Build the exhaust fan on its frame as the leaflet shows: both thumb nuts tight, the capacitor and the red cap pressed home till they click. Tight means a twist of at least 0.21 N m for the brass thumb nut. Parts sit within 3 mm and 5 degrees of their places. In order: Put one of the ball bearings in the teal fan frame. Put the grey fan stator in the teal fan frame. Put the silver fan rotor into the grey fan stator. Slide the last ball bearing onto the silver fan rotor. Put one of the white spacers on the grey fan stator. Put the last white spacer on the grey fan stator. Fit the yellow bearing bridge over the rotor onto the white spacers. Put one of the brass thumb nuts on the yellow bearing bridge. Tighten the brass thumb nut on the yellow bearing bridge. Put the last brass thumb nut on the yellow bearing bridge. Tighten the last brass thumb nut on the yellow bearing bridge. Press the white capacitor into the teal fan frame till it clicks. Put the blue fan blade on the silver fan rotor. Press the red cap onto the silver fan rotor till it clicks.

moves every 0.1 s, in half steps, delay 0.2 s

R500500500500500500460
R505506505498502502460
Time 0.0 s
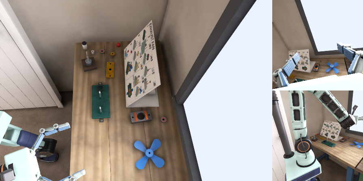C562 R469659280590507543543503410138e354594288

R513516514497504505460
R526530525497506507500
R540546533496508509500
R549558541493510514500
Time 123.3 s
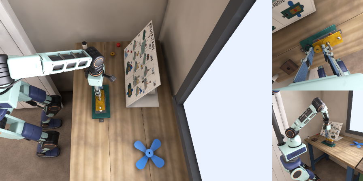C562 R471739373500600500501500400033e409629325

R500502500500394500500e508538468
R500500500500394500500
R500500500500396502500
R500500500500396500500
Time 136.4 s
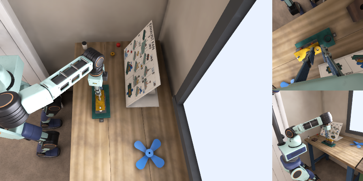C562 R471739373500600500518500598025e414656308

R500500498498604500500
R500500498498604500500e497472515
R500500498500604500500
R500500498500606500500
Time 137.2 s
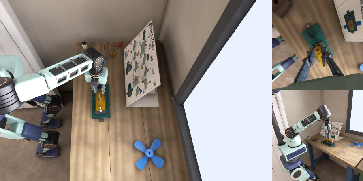C562 R471739373500600500598500479025e412643314

R500500498498606500500
R498500498498606500500e496468528
R498500498498604500500
R498500498500604500500
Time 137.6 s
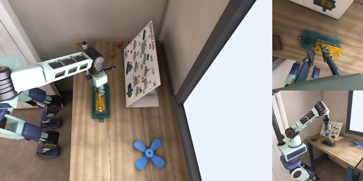C562 R471739373500600500552500415025e411635319

R498500498500604500500
R498500498498604502500
R498500498498606502500e497474533
R498500498498606500500
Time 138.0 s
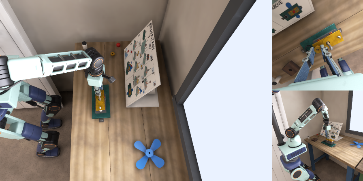C562 R471740373500600501476501403025e409629325

R498500498498604500500
R498500500498606500500
R500500500500604500500
R500500500500604500500
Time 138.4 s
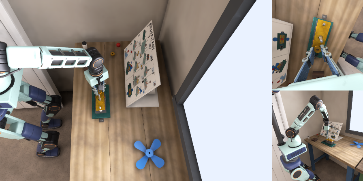C562 R471740373500600500409500460025e408621335

R500500500498604500500e499484533
R500500500498604500500
R500500500500606500500
R500498500500594500500
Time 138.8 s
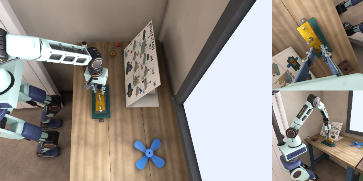C562 R471740373500600500404500528025e408618341

R500498500500574500500
R500498500500548500500
R500498500500520500500
hold
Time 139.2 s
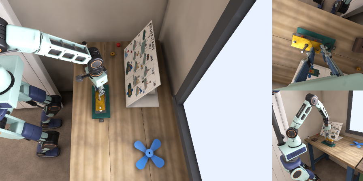C562 R471740373500600500440500580025e407615348

hold
hold
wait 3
R500496500500500500508
hold
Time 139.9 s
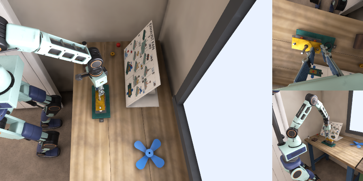C562 R471740373500600500444500583025e407615349

hold
hold
R500502500498486500500
R500502500500462500500
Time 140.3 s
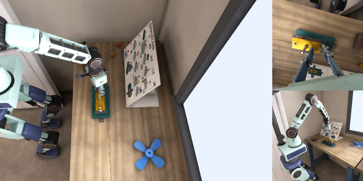C562 R471739373500600500444500583033e407615349

R500500500500436500500
R500500498500410500500
R500500500500394500500
R500500498500392500500e505520458
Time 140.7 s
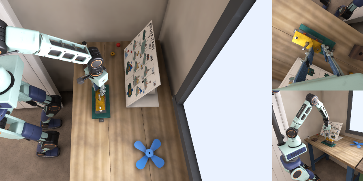C562 R471739373500600500418500557033e407616346

R500500500500392500500
R500500500500392502500
R500500500500392500500
R500502500500392500500
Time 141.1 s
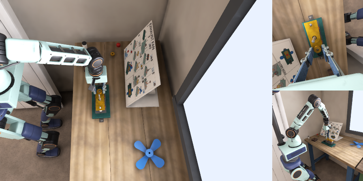C562 R471739372500600500402500478033e408619338

R498502500500390500500
R500500500500392500500e506532460
R500500500500394500500
R500500500500392500500
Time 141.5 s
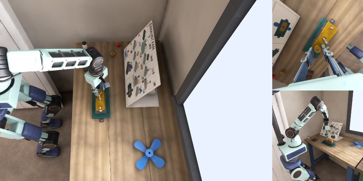C562 R471739373500600500451500413033e409625330

R500500500500392500500
R500502500500392500500
R500502500500392500500e508538468
R500500500500392500500
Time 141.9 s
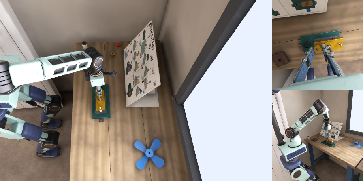C562 R471739372500600500531500405033e410632322

R500500500500390500500
R500500500500390500500
R500500500500392500500e508538478
R500500500500390500500
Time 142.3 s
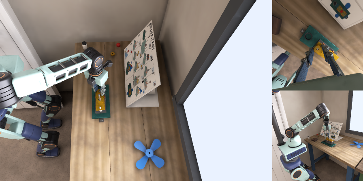C562 R471739373500600500591500459033e411639316

R500502500500390500500
R500502500498390500500
R500500500498392500500e507534486
R500500500500392500500
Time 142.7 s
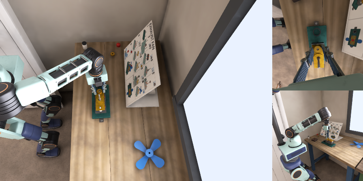C562 R471739373500600500592500540033e412647311

R500500500500392502500
R500500500498390500500
R500500502500392500500e507530492
R498500500500392500500
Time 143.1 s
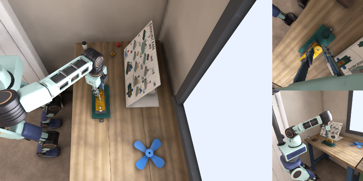C562 R471739373500600500522500598033e414655308

R500502500500402500500
R500500500500422500500e503520495
R502500500500450500500
R500500498498478500500
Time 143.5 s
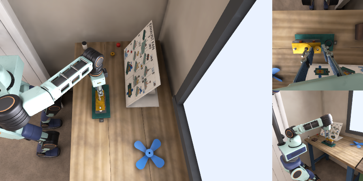C562 R471739373500600500457500590033e414659307

hold
hold
hold
hold
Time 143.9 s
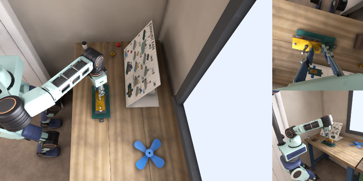C562 R471739372500600499443500582033e415661306

hold
R500502502
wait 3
R500500500502500500490
hold
R500500498500500500500
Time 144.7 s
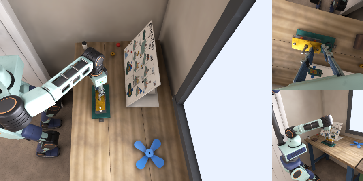C562 R471740373500600499444500583033e415661306

R500500500
R500500500500514500500
R500500500500538500500
R500500500500564500500
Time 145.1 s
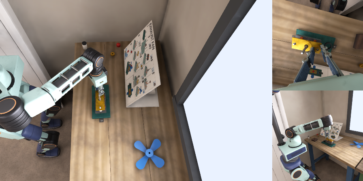C562 R471740373500600500444500583025e415661306

R500500500500588500500e499486504
R500500500500602500500
R500500500500606500500
R500500498500608500500
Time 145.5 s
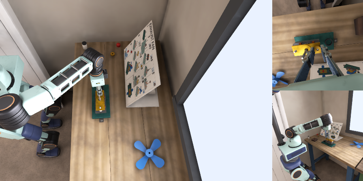C562 R471740373500600500485500599025e414658307

R500500498500606500500e496474509
R500500498500606500500
R500500498500608500500
R500500498500606500500e495472513
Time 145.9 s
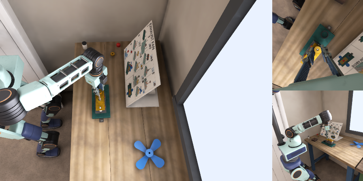C562 R471740373500600500561500579025e413652309

R500500498500606500500
R500500498500604500500
R500500498498606500500e496468519
R500500498498608500500
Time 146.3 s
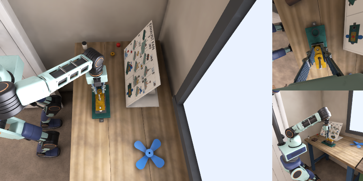C562 R471740373500600500599500510025e412646312

R500500498500606500500
R500500498500596500500
R500500498500576500500
R500500498498550500500e498488511
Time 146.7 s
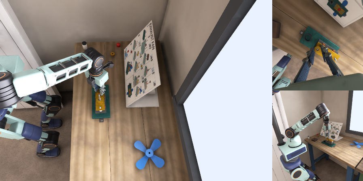C562 R471740373500600500576500435025e411638317

hold
R498500498500504500500
R498500498500500500500
hold
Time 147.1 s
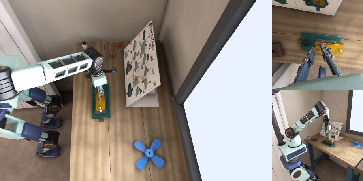C562 R471740373500600500545500411025e411635319

R500500498498506500490
R500500498498516500500
R500500498500524500500
R498500498500528500500
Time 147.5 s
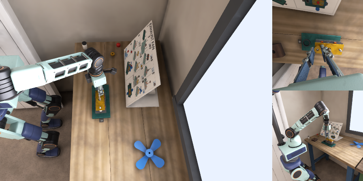C562 R471740373500600500543500410025e411635319

R498500498500528502500
R498500498500526502500
R498500498500528500500
R498500498500528500500
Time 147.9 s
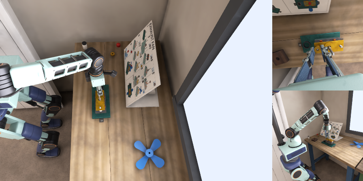C562 R471740373500600500524500403025e410633321

R498500498500528500500
R500500498500528500500
R500500498500528500500
R500500498500528500500
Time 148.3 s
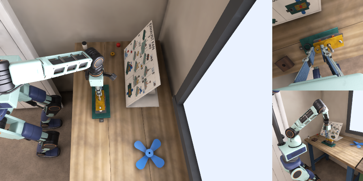C562 R471740373500600500503500400025e410631323

R498500498500526500500
R498500498500526500500
R498500498500528500500
R498500498500528500500
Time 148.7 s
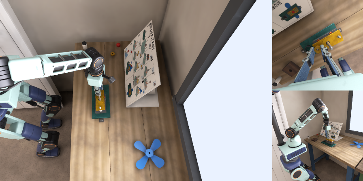C562 R471740373500600500481500402025e410629325

R498500498500528502500
R498500498500528502500e501498504
R498498498500528500500
R498498498500526500500
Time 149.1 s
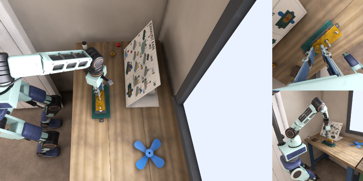C562 R472740373500600500461500408025e409627327

R498498500500528500500
R498498500500528500500
R498498500500526500500
R498498500500526500500
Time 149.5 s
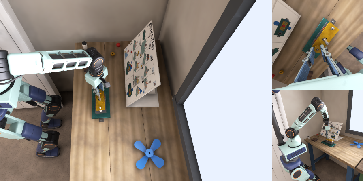C562 R471740373500600500442500418025e409626329

R498498500500528500500
R500498500500528500500
R500498500500528500500
R500498500500528500500
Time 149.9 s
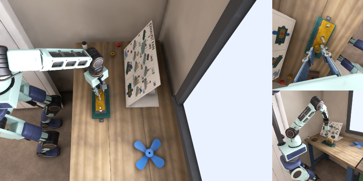C562 R471740373500600500427500432025e409624331

R498498500500524500500
R500500500500498500500
R500500500500490500500
hold
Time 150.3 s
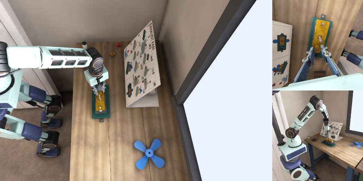C562 R471740373500600500415500447025e409623333

hold
hold
R500500500500508500500
R500500500500518500500
hold
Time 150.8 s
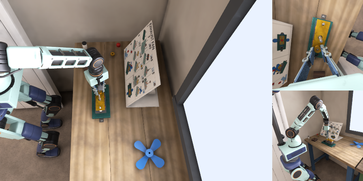C562 R471740373500600500417500445025e409623333

hold
R500500500500504500500
hold
R500500500500504500510
hold
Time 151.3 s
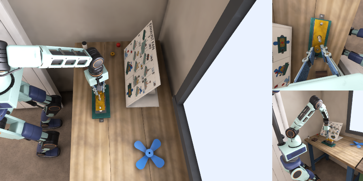C562 R471740373500600500413500450025e409622334

hold
R500498500500500500500
hold
R500500500
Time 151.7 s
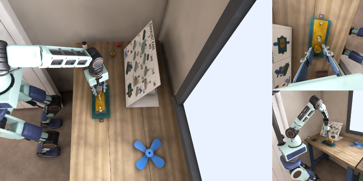C562 R471740373500600500412500452035e409622334

hold
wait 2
R500484500
R501468504
R501462516497494496500
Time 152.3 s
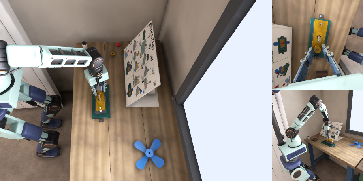C562 R471740373500600500413500451035e408622334

R503468534495486495500
R506480556491480494500
R509494574488474490500
R509500584487470486500
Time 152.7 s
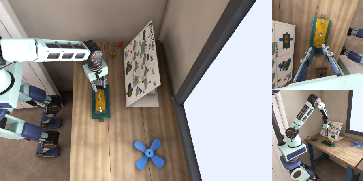C562 R472733376502600498415501447035e406619337

R508502584487468486525
R508504584487466486500e521504553
R508506578488466484500e519506549
R507508570490468484500
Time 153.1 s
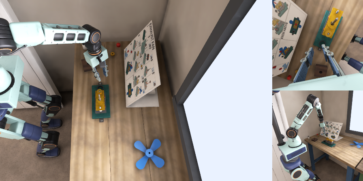C562 R474732394512599490429502430035e410618349

R506510566492468483500
R504514558492468483500
R503516553494468483500
R502518549496468480500
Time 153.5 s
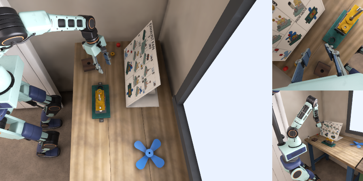C562 R476734410527595486449502414060e414619360

R501518545496468480500
R502520547496466480500
R502520547496468480500
R500520547498468482500e509510523
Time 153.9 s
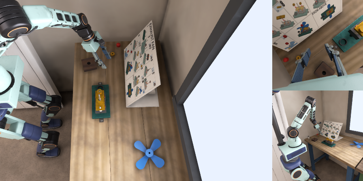C562 R477738421543590490472503404060e414619368

R499518545498468482500e512512516
R501518545500468482500e513516516
R502518547502466481500e517520513
R502516547502466481500e522524508
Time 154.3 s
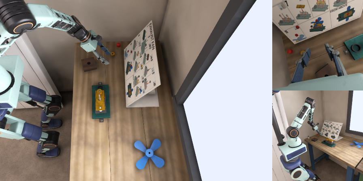C562 R477742431556583500497502400060e416621374

R500516547502468481500
R499516545504470481500
R501514545505470483500
R502512536503474487500
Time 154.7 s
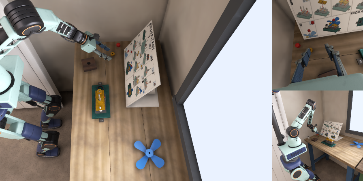C562 R477746441565574516522502402060e421626376

R500508529504480489500
R500506518502488491500
R500502510501492494500
R499502506
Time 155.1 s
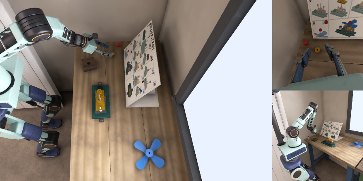C562 R477749449569566531540501408060e426633375

hold
hold
hold
hold
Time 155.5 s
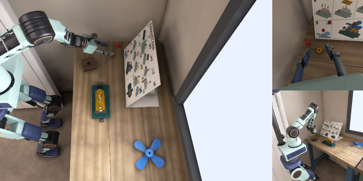C562 R477749451569564533543500410060e427634375

hold
R502500498
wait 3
R507508503500500500489
R511520506
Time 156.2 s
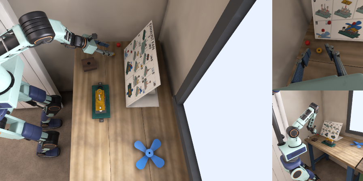C562 R477749451569564533543500410060e427634375

R516530509
R518534508
R516532507
R509528504
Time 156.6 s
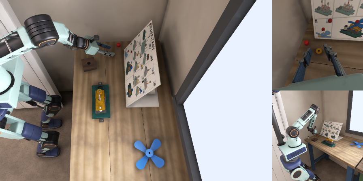C562 R480754452569564533543500410049e430638376

R504522501
R502516502
R500508500
R500502500
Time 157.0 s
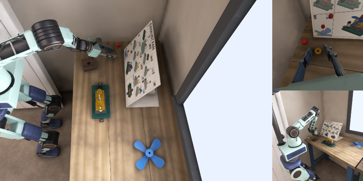C562 R482760453569564533543500410049e433644377

hold
hold
R498500500500500500463
hold
hold
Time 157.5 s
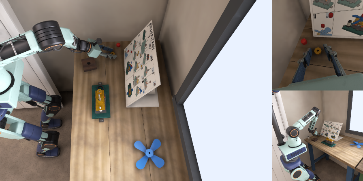C562 R482760453569564533543500410049e434645377

hold
hold
hold
hold
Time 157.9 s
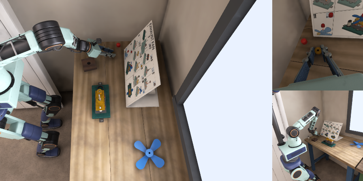C562 R482760453569564533543500410025e433645377

hold
hold
hold
R502484500
R501468496
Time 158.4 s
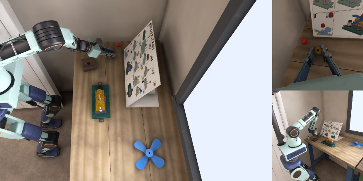C562 R482760453569564533543500410024e433645377

R501458475500502502500
R504454452500506502500
R507452429500506500500
R508454412500508500500
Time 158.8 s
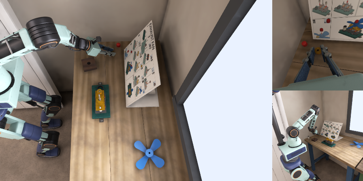C562 R483753449569564532542500409024e431640375

R508454404500508500500
R509458406500506500500
R510462404500504500500
R510462402500504500500
